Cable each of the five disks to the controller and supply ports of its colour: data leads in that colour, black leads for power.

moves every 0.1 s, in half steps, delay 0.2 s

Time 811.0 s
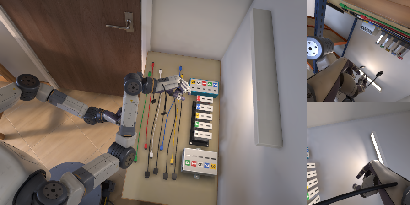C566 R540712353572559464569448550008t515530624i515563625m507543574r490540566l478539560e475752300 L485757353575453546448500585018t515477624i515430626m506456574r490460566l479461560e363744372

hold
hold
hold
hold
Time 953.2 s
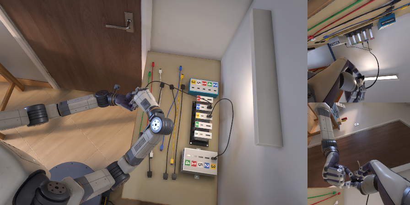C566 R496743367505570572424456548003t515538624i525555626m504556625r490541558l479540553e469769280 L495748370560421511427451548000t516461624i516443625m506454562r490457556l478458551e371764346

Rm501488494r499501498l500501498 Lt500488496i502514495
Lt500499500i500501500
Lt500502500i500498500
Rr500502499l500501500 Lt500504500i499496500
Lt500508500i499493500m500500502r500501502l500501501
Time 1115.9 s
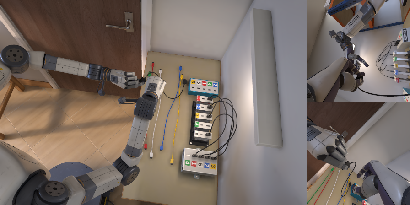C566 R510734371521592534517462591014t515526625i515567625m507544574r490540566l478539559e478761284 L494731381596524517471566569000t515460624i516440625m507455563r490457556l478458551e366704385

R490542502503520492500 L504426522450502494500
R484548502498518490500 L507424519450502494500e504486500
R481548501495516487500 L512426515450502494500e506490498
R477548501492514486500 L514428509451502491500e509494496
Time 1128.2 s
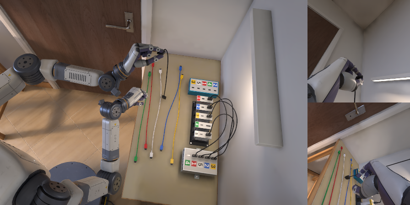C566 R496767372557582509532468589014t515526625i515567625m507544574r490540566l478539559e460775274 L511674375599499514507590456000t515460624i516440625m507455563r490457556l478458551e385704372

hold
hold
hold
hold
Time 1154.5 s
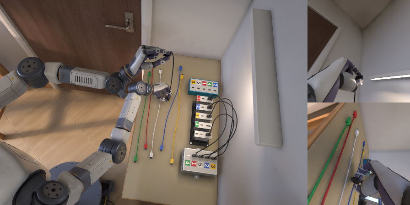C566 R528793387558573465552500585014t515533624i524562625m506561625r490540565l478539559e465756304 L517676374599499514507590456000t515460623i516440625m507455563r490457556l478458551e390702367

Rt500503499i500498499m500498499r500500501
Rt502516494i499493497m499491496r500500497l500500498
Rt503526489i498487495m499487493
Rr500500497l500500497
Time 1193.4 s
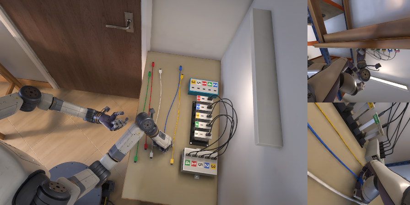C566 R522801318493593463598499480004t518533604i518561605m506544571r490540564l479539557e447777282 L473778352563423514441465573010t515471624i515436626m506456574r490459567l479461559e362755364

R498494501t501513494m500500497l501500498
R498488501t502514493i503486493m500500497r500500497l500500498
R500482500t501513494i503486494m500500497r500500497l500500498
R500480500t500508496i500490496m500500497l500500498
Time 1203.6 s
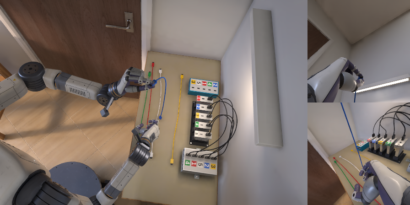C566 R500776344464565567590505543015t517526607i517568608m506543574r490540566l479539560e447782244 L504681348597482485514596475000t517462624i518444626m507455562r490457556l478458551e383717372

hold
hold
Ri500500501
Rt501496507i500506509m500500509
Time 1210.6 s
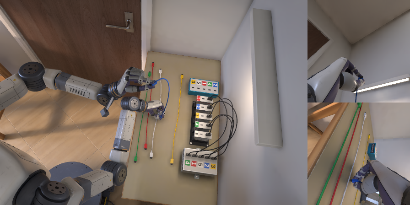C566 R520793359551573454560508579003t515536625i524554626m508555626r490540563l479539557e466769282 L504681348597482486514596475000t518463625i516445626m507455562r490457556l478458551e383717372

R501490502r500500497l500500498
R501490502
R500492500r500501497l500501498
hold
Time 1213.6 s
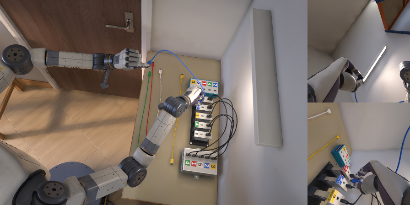C566 R569759367570571494518491598003t515536625i524553626m508555626r490542556l478542551e488751282 L500700380600508499493593537000t514463624i516445626m507455562r490457556l478458551e373702381

R506522500
hold
hold
hold
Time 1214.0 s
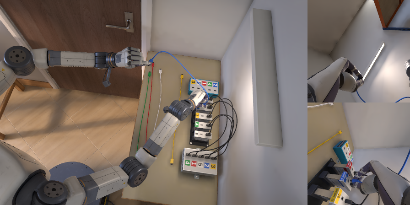C566 R572764366570571494518491598003t515536625i524553626m508555626r490542556l478542551e488751282 L501701382600509501491592539000t514463624i516445626m507455562r490457556l478458551e374703380

hold
R497504499
R497508497499500498500
hold
R500504500
R500504500
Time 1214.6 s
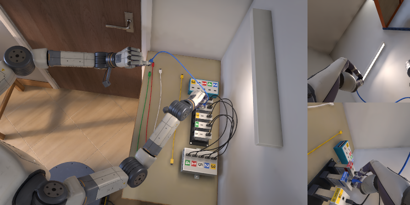C566 R571765366571570493518491598003t515536625i524553626m508555626r490542556l478542551e488752281 L501701382600509501491592539000t514463624i516445626m507455562r490457556l478458551e374703381

R500506500
R500508500
R500510500
R500510500
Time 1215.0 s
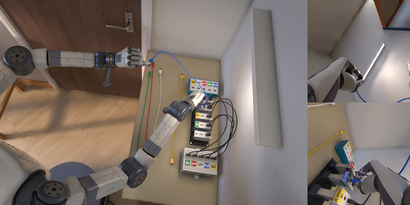C566 R571766366571570493518491598003t515536625i524553626m508555626r490542556l478542551e487752281 L501701382600509501491592539000t514463624i516445626m507455562r490457556l478458551e374703381

R501510497 L501500502
hold
hold
hold
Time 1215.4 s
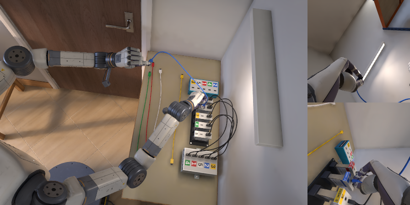C566 R571766366571570494518490598003t514536625i524553626m508555626r490542556l478542551e487753281 L501701382600509501491592539000t514463624i516445626m507455562r490457556l478458551e374703381

hold
hold
R501512497t504531486i496483493m497485492r500501500 Lt505477491i504521490
R501516497t504532486
R501520497
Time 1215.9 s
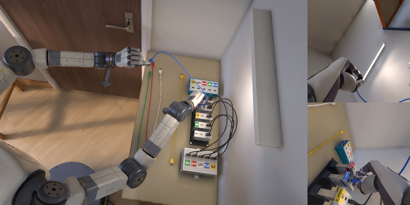C566 R571767366571570494518490598003t514536625i524553626m506555626r490542556l478542551e487753281 L501701382600509501491592539000t514463625i516445626m507455562r490457556l478458551e374703381

R502524495
R502528495
R504532494
hold
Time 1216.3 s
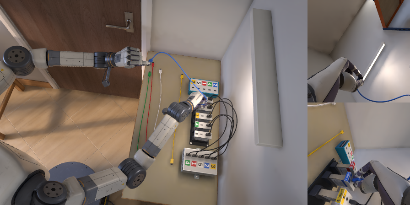C566 R571767366572570494518489598000t514542624i527556627m502552625r490543556l478542551e487753281 L500701382600509501492592539000t515463625i517445626m507455562r490457556l478458551e374702381

R507534495
hold
R507532495
R505526496
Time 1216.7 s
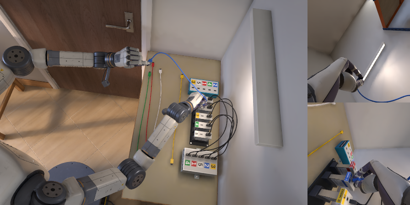C566 R571767366572569495518488598000t513542623i527556627m502552625r490543556l478542551e487753281 L500701382600509501492592539000t515463625i517445626m507455562r490457556l478458551e374703381

R506520498
R506516498
R506514498
hold
hold
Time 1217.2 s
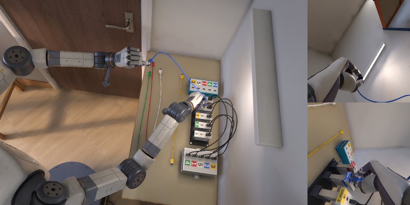C566 R571767366571570494518489598000t514542623i527556627m502552625r490543556l478542551e487753281 L501701382600509501492592539000t515463625i517445626m507455562r490457556l478458551e374703381

hold
hold
Lt506477491
hold
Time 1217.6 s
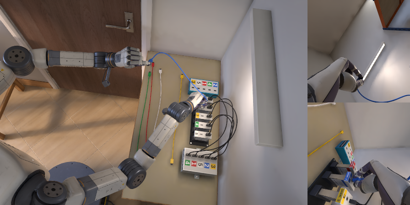C566 R571767366571570494518490598000t514542623i527556627m502551625r490543556l478542551e487753281 L501701382600509501492592539000t515463625i517445626m507455562r490457556l478458551e374702381

R504514499
hold
hold
hold
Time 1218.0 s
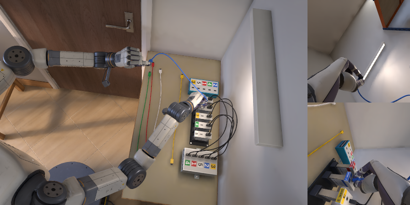C566 R571767366571570494518490598000t514542624i527556627m502551625r490543556l478542551e487753281 L501701382600509501492592539000t517463625i517445625m507455562r490457556l478458551e374702381

R502508499500500500500
R501504502t504524489i493481492m503490494 Lt502476490
R501500502500504500500
R501500502500508500500t503523490i492483493
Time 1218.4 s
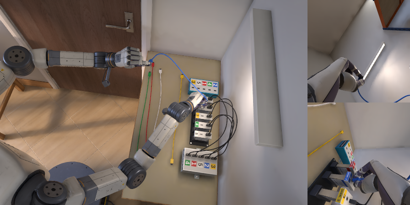C566 R571767366571570494518489598000t514542623i527556627m502551625r490543556l478542551e487753281 L501701382600509501491592539000t517463625i517445625m507455562r490457556l478458551e374703381

R499500503498510501500
R499498503498510501500t502522490
R500496504500508500500m499491495
R501494502500508500500
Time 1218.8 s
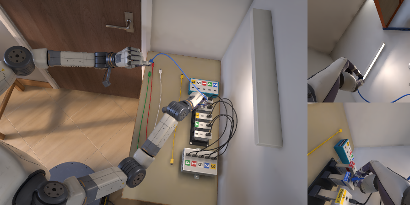C566 R571767366571570490524490597000t516542624i525557627m506551625r490543556l478542551e486753283 L501701382600509501491592539000t517463625i517445626m507455562r490457556l478458551e374703381

R501492502500510500500
R501488502500512500500
R499484503502510499500
R499480503501510497500 Lt502477491
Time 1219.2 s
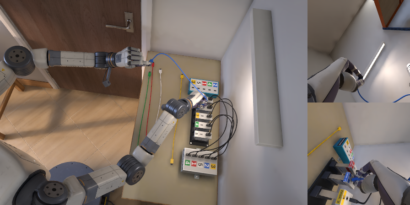C566 R571767366570570485530490595000t515542624i524557627m505551624r490543556l478542551e485753286 L501701382600509501491592539000t517463625i517445626m507455562r490457556l478458551e374703381

R498482501500510500500
R500486500500510500500t502515495i498485495m501494497
hold
R500500500
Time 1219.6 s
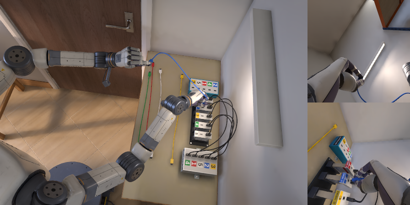C566 R571763366569570481537489592000t515542624i524557627m505551625r490543556l478542551e484751288 L501701382600509501491592539000t517463625i517445626m507455562r490457556l478458551e374702381

Rt502516494i496485495
hold
hold
hold
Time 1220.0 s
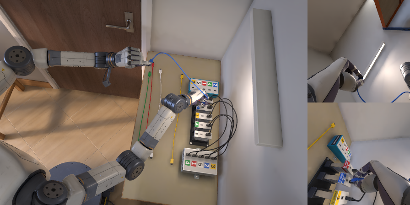C566 R571762366569570480538489592000t515541624i527556627m506552625r490543556l478542551e484751289 L501701382600509501491592539000t517463625i517445626m507455562r490457556l478458551e374702381

R481494501500502500500 L501496491494500496500
R460488501501506502500 L502488482489502494500
R435496498503512503500 L502480471481506490500
R420510493506518504500 L503474464477508490500
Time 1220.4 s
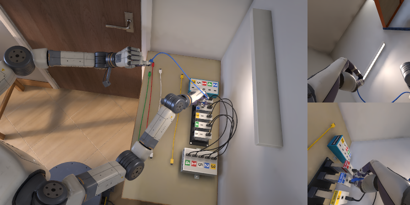C566 R569762366568570479539489591000t515541624i527555627m506552625r490543556l478542551e483753289 L501701381600508500493593536000t517463625i517445626m507455562r490457556l478458551e374704380

R411530487508522505500t502518493i494486495m499492496 L505474457473508487500
R413540487510524505500t503520491i494485494m499491495 L504472455473508487500
R412544485511526506500t503522491i494483494m499490495 L503472454472508487500e512518491
R412538483512526508500t503523490e458536486 L505472451472508489500
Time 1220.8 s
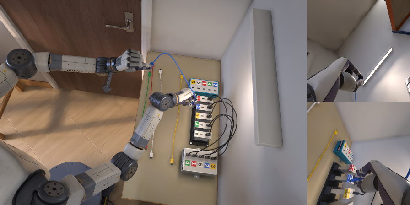C566 R553765364563573475550486585000t514541624i526556627m506551625r490543556l478542551e473762288 L502695374600500495502598521000t517463625i517445626m507455562r490457556l478458551e375708379

R411532481512528508500e477528479 L506472448472508489500
R412532478512528508500e481522479 L506472448473508491500t501477491
R417544481509526507500e479520480 L505474447473508491500
R428560485507522508500e481518478 L503472447473508491500
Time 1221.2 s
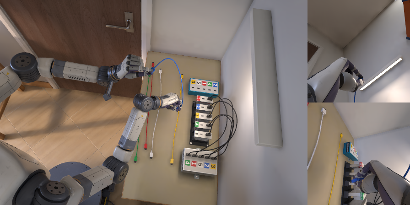C566 R534772361555578470566482573000t513541624i526554627m505551625r490543556l478542551e466769284 L503689364599491490509600501000t517463625i517445626m507455562r490457556l478458551e378712377

R451574489506516504500e487516477 L502476450476508492500
R469580493503510503500e499512475 L503476454477508496500
R488566496t505521491m500492495e504506481 L504482462482506498500
R496546500t505519493i495487495m501493496e500504489 L502488473489504498500
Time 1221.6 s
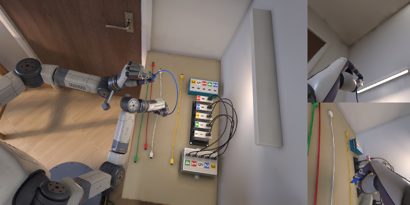C566 R521785358548582468576480562000t512542624i526553627m505551625r490543556l478542551e463772279 L503684353598484486514597483000t516463625i517445626m507455562r490457556l478458551e381716373

R498524501t505516494i495488495 L501494487495502498500
R498510501 L499498496
Rt504518494
hold
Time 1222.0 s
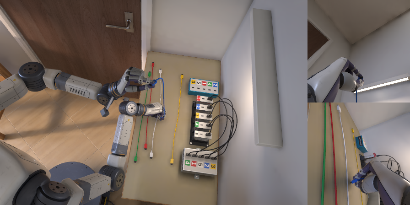C566 R520793358547582468577481561000t512541624i525553626m506551625r490543556l478542551e463773278 L504681348597482485514596475000t516463625i517445626m507455562r490457556l478458551e383718372

hold
hold
R502502499
R504502499t504510496i498495498m499499498r500499502l500499501
Rt503495499i500506500m500510500r500496504l501498505
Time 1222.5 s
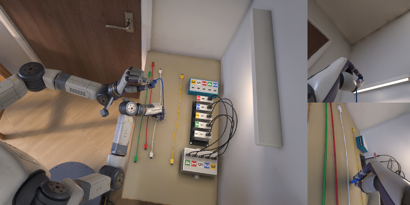C566 R520793358547582468577481561000t512541625i525553626m507551625r490543556l478542551e463773278 L503682348597482485514596475000t516463625i517445626m507455562r490457556l478458551e383718372

Rt503485499i500516500m500518500r500498508
R501498502494496500500t503483500i499512498m500518501r500499507l501498507
R498494505487490501500t502487500i499515497r500500506l500499505
R493488509481482501500t500495500i499507498m500503500r500500503l500500502
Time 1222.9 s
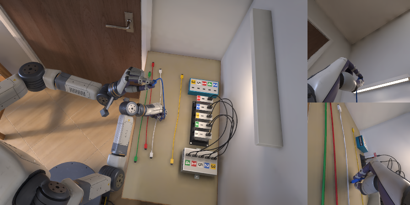C566 R520794357547582467577481562015t514532624i525561628m506563625r490540562l479540556e463773278 L504682348597482485514596475000t516463625i517445626m507455562r490457556l478458551e383718372

R490484513477478501500i499503500l500500501
R487476516475478501500
R483474517477478501500
R481474516483484500500
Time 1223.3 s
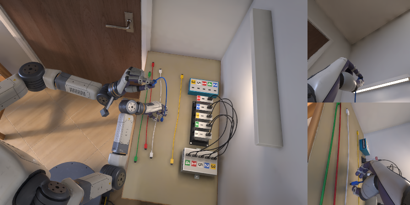C566 R519791359551578462568491572031t515524624i523570625m506570625r490540566l479539559e466770280 L503681348597482485514596475000t516463625i517445626m507455562r490457556l478458551e383718372

R482476514489490500500
R488484509494496500500
hold
hold
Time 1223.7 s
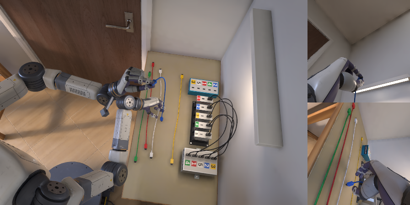C566 R516786362554573459561499579031t515524624i523569625m506570625r490540566l479539560e467769283 L503681348597482485514596475000t516463625i517445626m507455562r490457556l478458551e383718372

hold
hold
hold
Rt500497502i500505502m500496498
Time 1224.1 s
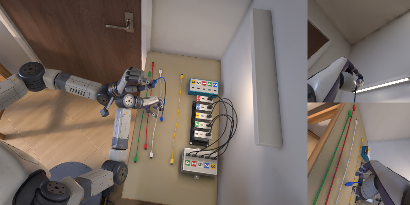C566 R516785362554573459561500580031t515524624i523569625m506570625r490540566l479539560e467769283 L504682348597482485514596475000t516463625i517445626m507455562r490457556l478458551e383718372

Rt500486503i498517503m499484487
Rt500474501i496528500m499474467
Rt500470498i493529497m500481462
Rt501478496i494519496m501492469
